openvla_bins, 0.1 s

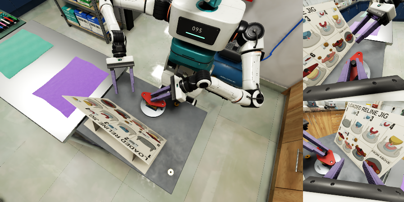R -137 -54 714, 11 97 20, -99 12 -6, 74. L 11 -19 717, -79 28 55, 0 -89 45, 20. Base. Camera 736, 0 -45 -89

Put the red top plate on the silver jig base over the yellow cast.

128 128 128 128 128 128 147 128 129 129 128 128 128 0 128 128 128
